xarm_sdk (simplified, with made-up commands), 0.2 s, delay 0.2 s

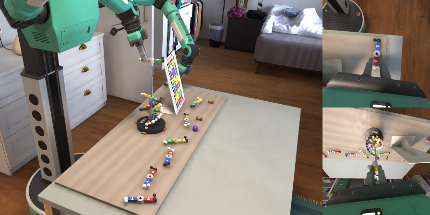R 489 -12 347, 36 11 -93, -31 95 0, 11. L 465 446 65, -37 4 -93, 11 99 0, 21. Base. Camera 1040 -1094 770, -35 81 -48, 91 41 3
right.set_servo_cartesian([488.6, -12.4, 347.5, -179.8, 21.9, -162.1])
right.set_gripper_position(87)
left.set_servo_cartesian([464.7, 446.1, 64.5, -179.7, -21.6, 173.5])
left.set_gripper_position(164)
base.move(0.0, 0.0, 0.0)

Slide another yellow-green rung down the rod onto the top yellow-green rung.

right.set_servo_cartesian([491.1, -12.2, 327.4, -179.9, 21.8, -162.1])
right.set_gripper_position(0)
left.set_servo_cartesian([464.6, 446.1, 64.4, -179.7, -21.6, 173.5])
